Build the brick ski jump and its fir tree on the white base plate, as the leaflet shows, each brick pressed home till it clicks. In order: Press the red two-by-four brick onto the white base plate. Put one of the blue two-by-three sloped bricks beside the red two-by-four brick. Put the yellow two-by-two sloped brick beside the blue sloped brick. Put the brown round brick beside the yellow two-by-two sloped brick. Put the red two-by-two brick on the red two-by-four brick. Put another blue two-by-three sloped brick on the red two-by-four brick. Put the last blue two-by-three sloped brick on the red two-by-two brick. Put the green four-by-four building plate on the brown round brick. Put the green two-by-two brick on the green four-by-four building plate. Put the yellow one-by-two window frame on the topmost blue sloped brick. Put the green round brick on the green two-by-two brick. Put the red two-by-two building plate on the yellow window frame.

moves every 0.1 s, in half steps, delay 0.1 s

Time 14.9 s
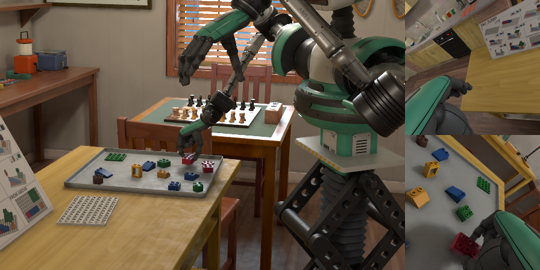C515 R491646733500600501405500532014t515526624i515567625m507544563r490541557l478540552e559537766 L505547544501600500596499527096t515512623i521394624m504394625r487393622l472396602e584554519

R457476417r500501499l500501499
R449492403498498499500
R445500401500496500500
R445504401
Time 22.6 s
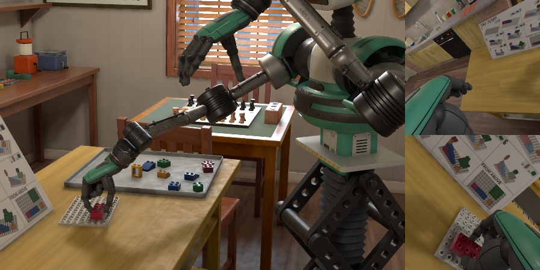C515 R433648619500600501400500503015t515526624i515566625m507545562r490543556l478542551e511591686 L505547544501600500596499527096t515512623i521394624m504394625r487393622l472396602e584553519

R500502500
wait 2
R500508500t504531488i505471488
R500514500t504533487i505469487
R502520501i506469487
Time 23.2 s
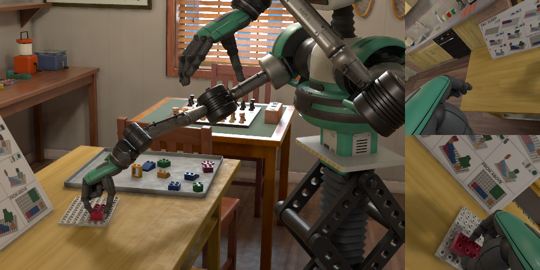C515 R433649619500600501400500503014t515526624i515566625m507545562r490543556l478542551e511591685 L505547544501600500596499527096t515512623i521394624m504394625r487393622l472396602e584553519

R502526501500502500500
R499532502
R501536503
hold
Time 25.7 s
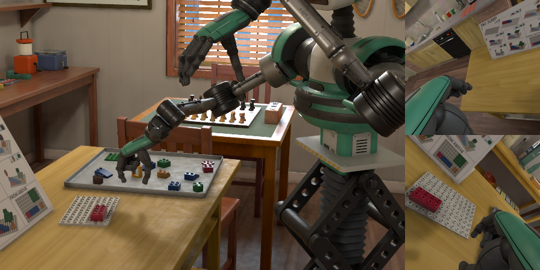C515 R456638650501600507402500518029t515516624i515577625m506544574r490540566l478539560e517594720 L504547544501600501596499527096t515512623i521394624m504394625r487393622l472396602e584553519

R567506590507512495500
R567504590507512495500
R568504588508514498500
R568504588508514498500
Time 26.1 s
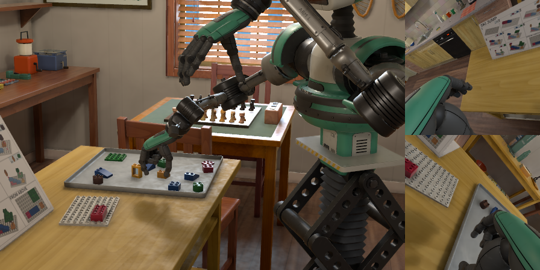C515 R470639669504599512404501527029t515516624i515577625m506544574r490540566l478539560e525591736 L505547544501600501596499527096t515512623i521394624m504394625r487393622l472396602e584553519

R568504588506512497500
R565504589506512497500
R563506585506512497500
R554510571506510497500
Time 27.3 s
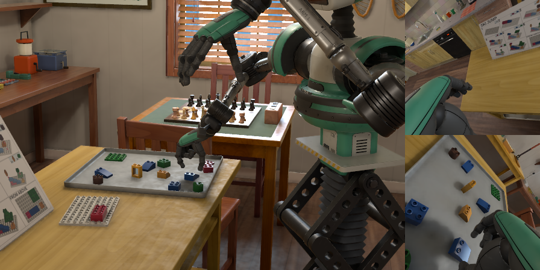C515 R493644701508598518409500542029t515516624i515577625m506544574r490540566l478539560e542575759 L505547544501600500596499527096t515512623i521394624m504394625r487393622l472396602e584553519

R501524503t500502500i500498500
R501528503t500504500i500496500
R499526502502500501500i500496500e496508495
R500516500t500504500i500496500
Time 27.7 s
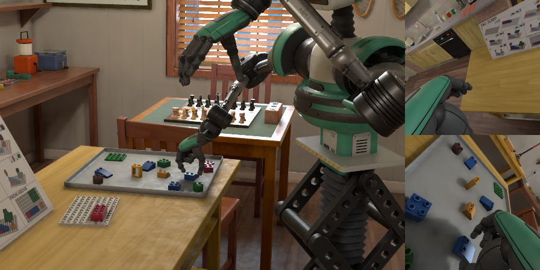C515 R493649701509598519409500542025t515519624i515574625m506544574r490540566l478539560e542577759 L504547544501600500596499527096t515512623i521394624m504394625r487393622l472396602e584553519

Ri500496500
Rt500503500i500496500
Rt500503500i500496500
Ri500496500
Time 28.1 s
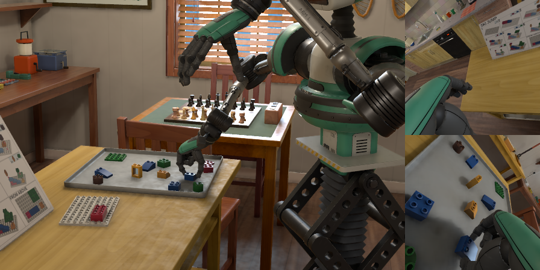C515 R493651701509598520409500542019t515522624i515570625m507544574r490540566l478539560e541578758 L505547544501600500596499527096t515512623i521394624m504394625r487393622l472396602e584553519

Rt500503500i500496500
Rt500499500i500501500
Rt500507499i501493498m500500499r500500499l500500499
R500500500t501516496i502484495m500500497r500500497l501500497
Rt502522494i503479493
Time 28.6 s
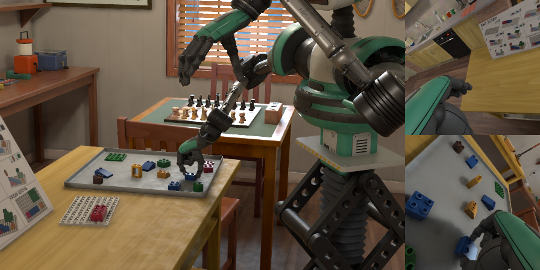C515 R493650701509598520409500542017t515524624i515568625m507544574r490540566l478539560e541578758 L505547544501600500596499527096t515512623i521394624m504394625r487393622l472396602e584553519

Rm500500497r500500497l501501497
Ri503479493m500500497r500500497
Rm500500497l501500498
Rt501521494m500500497r500500497l500500498
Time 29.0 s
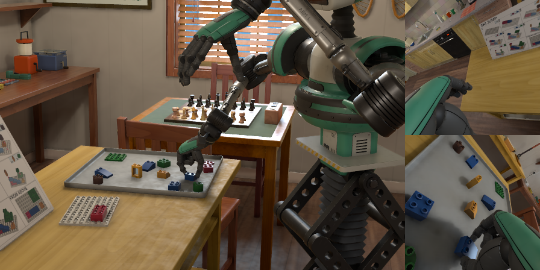C515 R493651701509598520409500542015t516525624i515566625m507544569r490540561l479540556e541578758 L505547544501600500596499527096t515512623i521394624m504394625r487393622l472396602e584553519

hold
R500498500m500500497r500501497l500500498
R500488500
R498474499i503480494m500500497r500501498l500501498
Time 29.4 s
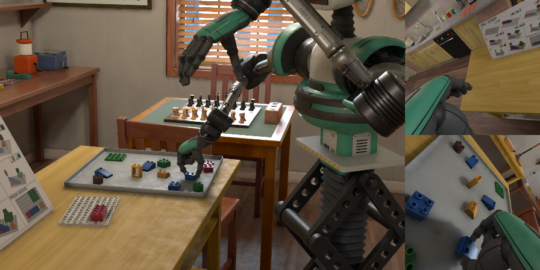C515 R493650701509598520409500542015t515525624i515566625m507544566r490541558l479540553e541578758 L505547544501600500596499527096t515512623i521394624m504394625r487393622l472396602e584553519

R493456492
R483446481498498499500
R461456455498492499500m500501499r500501499l500501499
R439474432500488500500
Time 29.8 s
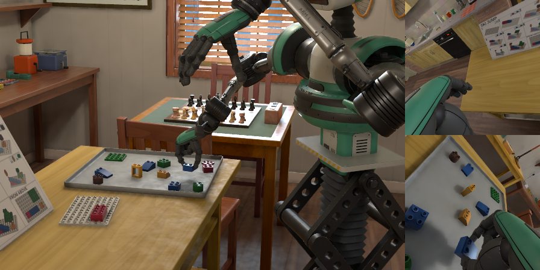C515 R491641698509598519409500540015t515525624i515566625m507544563r490541557l478541552e540576758 L505547544501600500596499527096t515512623i521394624m504394625r487393622l472396602e584553519

R428492419501486498500
R425500417501486498500t502522494r499501499
R425504417500486500500e446540424
R426504418499486502500e447528423
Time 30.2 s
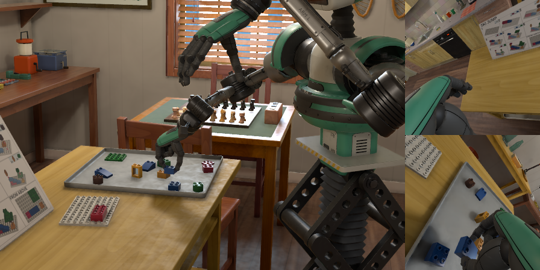C515 R474640679508597521405501530015t515525624i515566625m507545563r490542556l478542551e527590741 L504547544501600500596499527096t515512623i521394624m504394625r487393622l472396602e584553519

R426504418499486502500e452522421
R425506417500486500500e456516418
R424506419499486502500e459508418
R424506419499486502500
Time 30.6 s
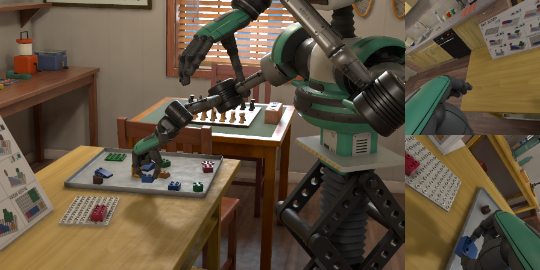C515 R460640663507597522402502521015t515526624i515566625m507545563r490543556l478542551e520593728 L505547544501600500596499527096t515512623i521394624m504394625r487393622l472396602e584553519

R425504420499486502500
R426504418499486502500
R429504422499486502500
R432506428499488502500
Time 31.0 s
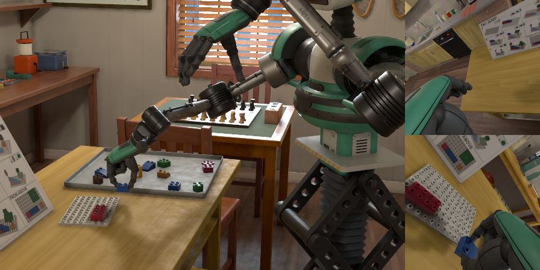C515 R444641646505597522401502511015t515526624i515566625m507545563r490543556l478542551e512593709 L504547544501600500596499527096t515512623i521394624m504394625r487393622l472396602e584553519

R445510442499490502500
R463516459499492502500
R479522479
R488522493499498502500
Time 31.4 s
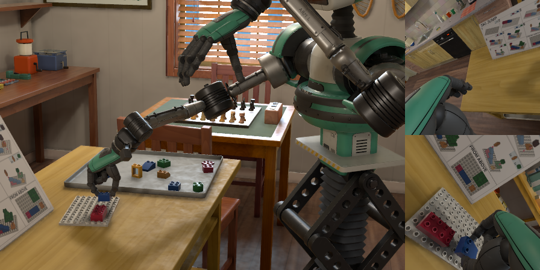C515 R434643634503597522400502504015t515526624i515566625m507545563r490543556l478542551e509589692 L504547544501600500596499527096t515512623i521394624m504394625r487393622l472396602e584553519

R496514500
hold
hold
hold
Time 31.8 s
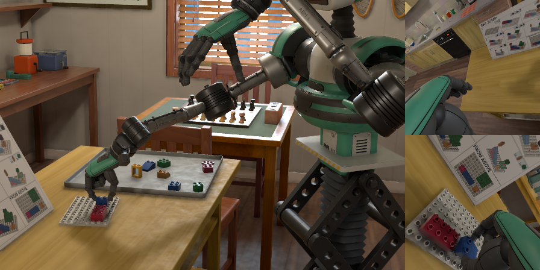C515 R433646634503597522400502504015t515526624i515566625m507545563r490543556l478542551e510590689 L504547544501600500596499527096t515512623i521394624m504394625r487393622l472396602e584553519

R502504497499500502500
R501510494498500503500
R500512491500500504500
R501510494500500504500
R502508497
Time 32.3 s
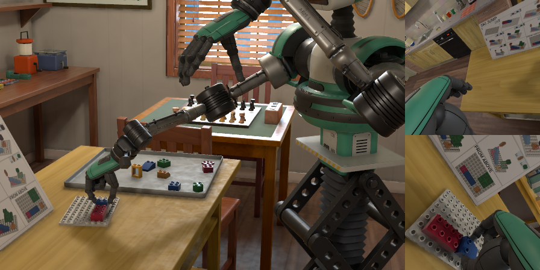C515 R433648633501598522400500504015t515526624i515566625m507545563r490543556l478542551e510590689 L505547544501600500596499527096t515512623i521394624m504394625r487393622l472396602e584553519

R501508498
hold
hold
hold
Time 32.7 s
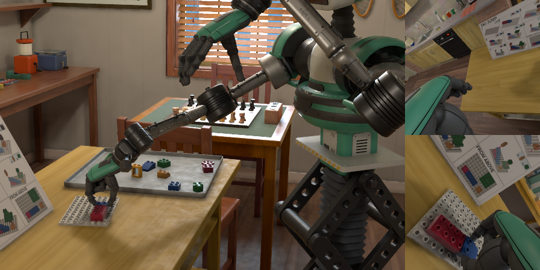C515 R433649632500598521400499504015t515526624i515566625m507545563r490543556l478542551e511591688 L505547544501600500596499527096t515512623i521394624m504394625r487393622l472396602e584553519

R500508500t503525492i504475491
R500514500t504530489i506470488
R502518501496498500500t504531488i506470487
R501524503494498499500
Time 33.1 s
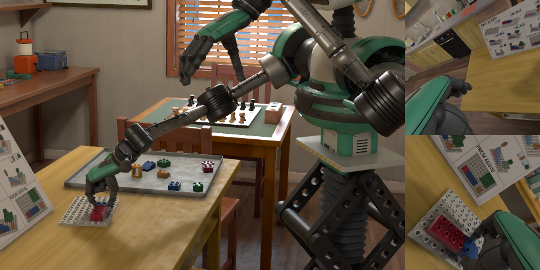C515 R433649632499598521400498504014t514526624i515566625m507545563r490543556l478542551e511591688 L505547544501600500596499527096t515512623i521394624m504394625r487393622l472396602e584553519

R501528503494500499500
R499530502494500499500
R501528503e501504507
hold
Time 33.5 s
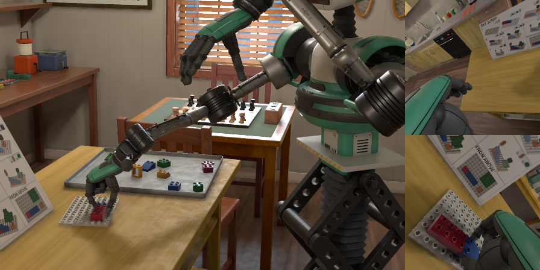C515 R433650632499599516400498503014t514526623i515565625m507545563r490543556l478542551e511592690 L505546544501600500596499527096t515512623i521394624m504394625r487393622l472396602e584553519

hold
hold
R502522501t503524493i504477492
R500516500t501508498i501492498
R500512500t500499500i500501500
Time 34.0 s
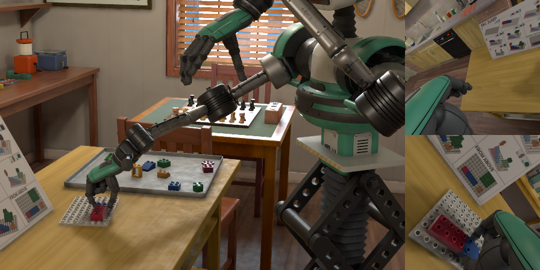C515 R433650632499599516400498503015t514526623i515566625m507545563r490543556l478542551e511591691 L505546544501600500596499527096t515512623i521394624m504394625r487393622l472396602e584553519

R500506500t500499500
R501502503t501498500i500501500
R501498503t501499500
R501488503t501496500i500504500
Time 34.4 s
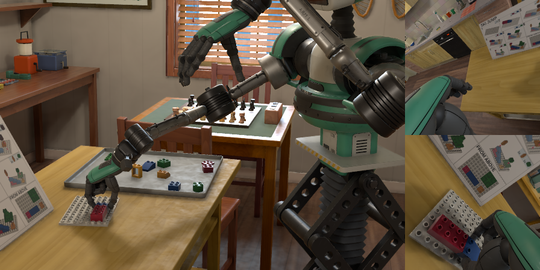C515 R433651632500599516400499503018t514523623i515568625m507545563r490543556l478542551e511592691 L505547544501600501596499527096t515512623i521394624m504394625r487393622l472396602e584553519

R501474503t501493501i500509500m500499505r500500503l501499504
R501456503500498500500t501495501m500498507r500499503l500499503
R503446506498494499500m500498507r500498507l501498506
R511452517498480499500i500501500m499500506r500499503l500500503
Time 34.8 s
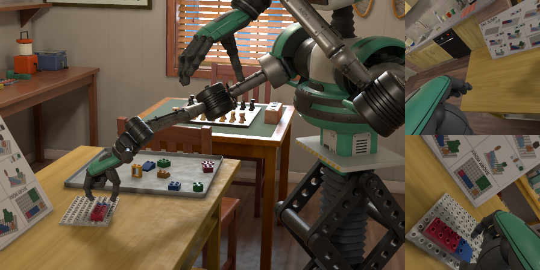C515 R433644633499599516400499502027t515517624i515577625m507543569r490542559l478541554e510591693 L504547544501600500596499527096t515512623i521394624m504394625r487393622l472396602e584553519

R517466532498468499500r500500502l500500503
R520482538498462499500m500501503r500500502l500500502
R518492537498462499500
R519498536499462497500r500500502e511492570
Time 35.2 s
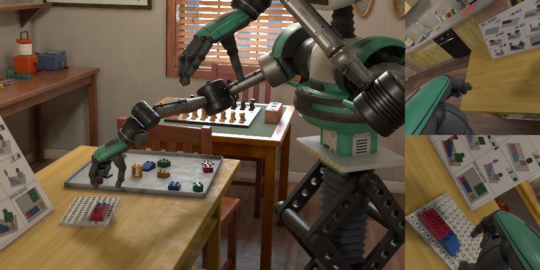C515 R437638639496599514402499479028t515517624i515577625m506543574r490541563l478540558e511590706 L505547544501600501596499527096t515512623i521394624m504394625r487393622l472396602e584553519

R518500533497462496500r500500502l501500501e513488567
R518500533497462496500
R519502536497462498500
R519504536498462499500r500499501l500499501
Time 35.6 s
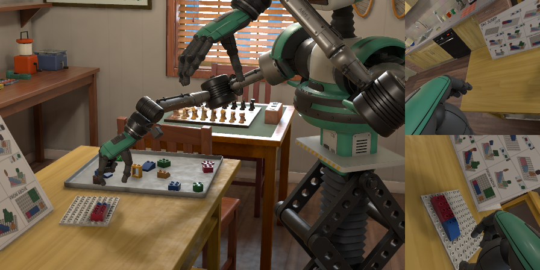C515 R441638646494599512412501453028t515517624i515577625m506544574r490541565l479540559e513588721 L504547544501600501596499527096t515512623i521394624m504394625r487393622l472396602e584553519

R517502535499462497500
R517500535499462497500
R517500535497462496500
R519502536497462498500
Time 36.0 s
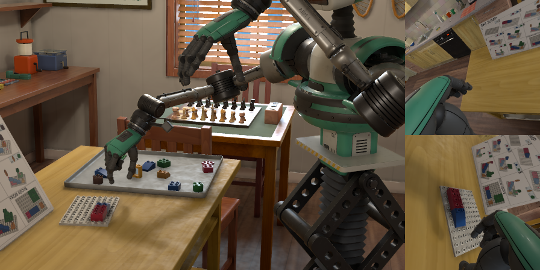C515 R444639653492599509429501430028t515517624i515577625m506544574r490540566l478539560e517586731 L505547544501600501596499527096t515512623i521394624m504394625r487393622l472396602e584553519

R519502536498462499500
R519502536499462497500
R517502535499462497500
R516502536499462497500
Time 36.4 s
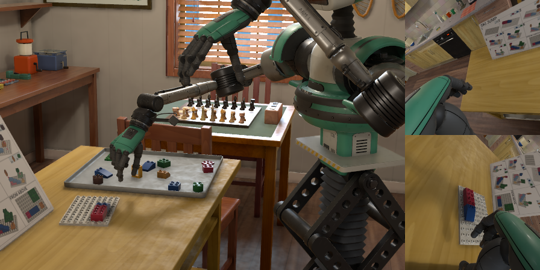C515 R448639661492600506451501413028t515517624i515577625m506544574r490540566l478539560e521583739 L505547544501600500596499527096t515512623i521394624m504394625r487393622l472396602e584553519

R519502536499462497500
R519502536499462497500
R519504536501460498500
R519502536501460498500
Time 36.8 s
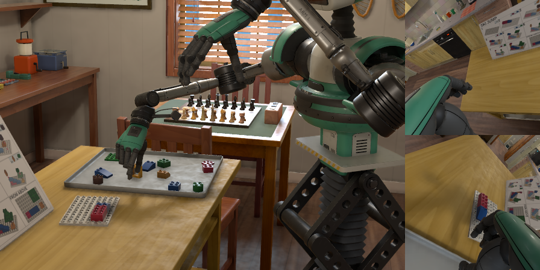C515 R452639668492600503477501403028t515517624i515577625m506544574r490540566l478539560e524581743 L505547544501600500596499527096t515512623i521394624m504394625r487393622l472396602e584553519

R519502536500462496500
R519502536500462496500
R517504535501462498500
R519504536501462498500
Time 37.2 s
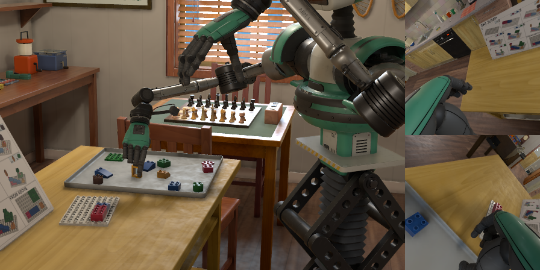C515 R456640676493600500506501400028t515517624i515577625m506544574r490540566l478539560e524581744 L505547544501600500596499527096t515512623i521394624m504394625r487393622l472396602e584553519

R519502536502462497500
R518502533502462497500e491492495
R518502533502460497500
R518502533502462497500
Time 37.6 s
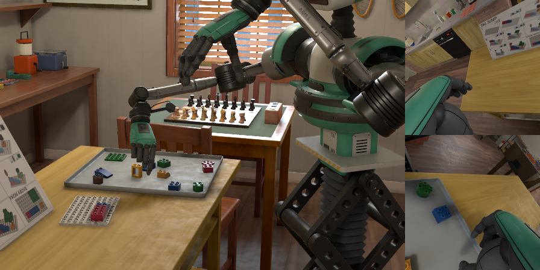C515 R460641683495600499533501406028t515517624i515577625m506544574r490540566l478539560e524580743 L505547544501600500596499527096t515512623i521394624m504394625r487393622l472396602e584553519

R518502533502462497500
R517502532501462498500
R518502533501462498500
R518502533502462497500
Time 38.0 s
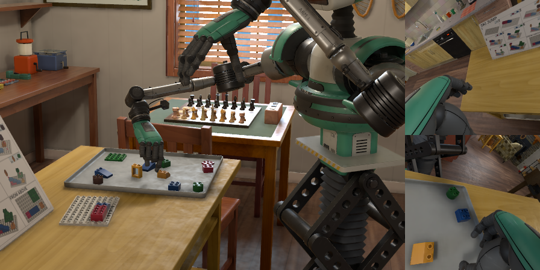C515 R464641690497600498559501419028t515517624i515577625m506544574r490540566l478539560e522580742 L504547544501600500596499527096t515512623i521394624m504394625r487393622l472396602e584553519

R518502533504462497500
R518502533504462497500
R519502536502462497500
R520502534502464497500
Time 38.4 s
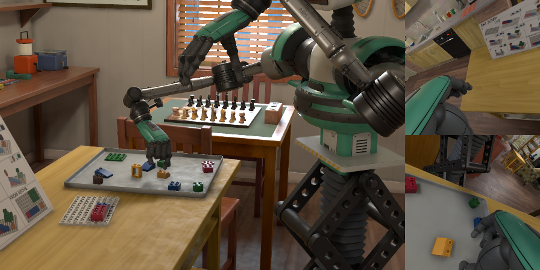C515 R468642698498600499579501439028t515517624i515577625m506544574r490540566l478539560e521579741 L504547544501600500596499527096t515512623i521394624m504394625r487393622l472396602e584553519

R518506530501466498500
R512512523501476498500
R507516513503486499500
R504512505
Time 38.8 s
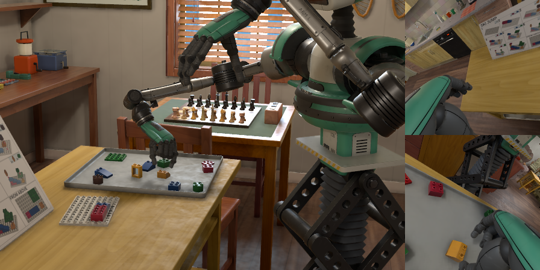C515 R471643704500600500590500457028t515517624i515577625m506544574r490540566l478539560e521579741 L505547544501600500596499527096t515512623i521394624m504394625r487393622l472396602e584553519

R502504501500498500500
hold
hold
R500510504
R500520509t500503500i500498500
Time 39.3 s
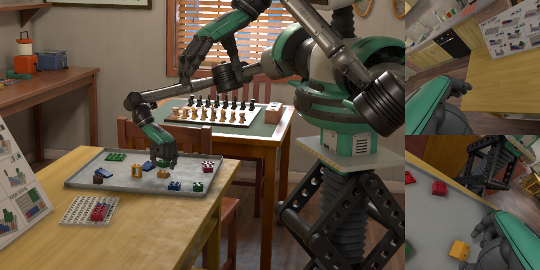C515 R471645704500600500591500458028t515517624i515577625m506544574r490540566l478539560e521580741 L505547544501600500596499527096t515512623i521394624m504394625r487393622l472396602e584553519

R501526507t500505500i500496500
R499524502i500496500
R500516500t500504500i500496500
Rt500503500i500496500
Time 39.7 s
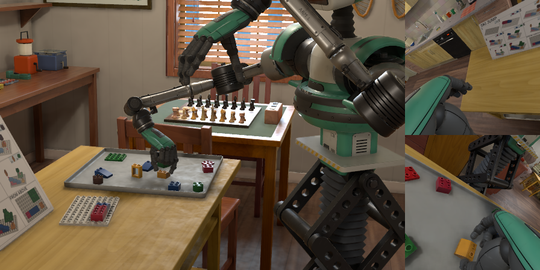C515 R471649705500600500591500458022t515521624i515574625m507544574r490540566l478539560e521581740 L504547544501600500596499527096t515512623i521394624m504394625r487393622l472396602e584553519

Rt500503500i500496500
Rt500504500i500496500
Rt500504500i500496500
Rt500499500i501500500
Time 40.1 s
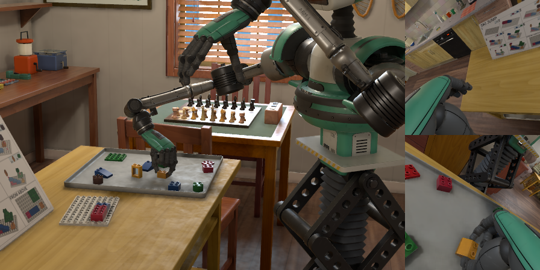C515 R471650705500600500591500458017t515525624i515569625m507544574r490540566l478539560e521582740 L505547544501600500596499527096t515512623i521394624m504394625r487393622l472396602e584553519

Rt500508498i501492498m500500499r500501499l501501499
Rt501517496i502484496m500500497r500500497l501500497
Rt502522493i503479493l501500497
Ri503480494m500500497r500500497l501500497
